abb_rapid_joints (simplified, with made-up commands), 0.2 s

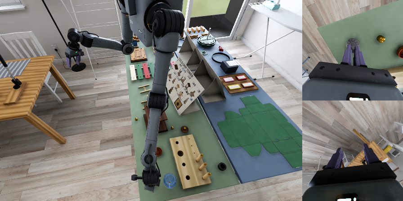R joints 4 2 1 118 6 -97 48, 507 -268 370, 42 -2 -91, 74 58 33, 64. L joints 14 12 56 50 14 -68 68, 309 615 46, 0 0 -100, -66 -75 0, 11. Torso joints 787. Base. Camera 339 742 974, -24 -58 -78, -90 43 -3
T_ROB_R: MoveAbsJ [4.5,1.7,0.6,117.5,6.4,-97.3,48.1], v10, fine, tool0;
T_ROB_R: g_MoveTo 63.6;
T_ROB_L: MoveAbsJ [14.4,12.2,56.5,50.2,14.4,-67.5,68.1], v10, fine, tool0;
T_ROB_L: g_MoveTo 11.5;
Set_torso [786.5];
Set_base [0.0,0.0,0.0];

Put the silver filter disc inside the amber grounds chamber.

T_ROB_L: MoveAbsJ [13.6,11.2,56.0,53.9,15.3,-70.1,67.7], v80, fine, tool0;
T_ROB_L: g_MoveTo 0.0;
Set_base [-0.1,-0.1,0.0];
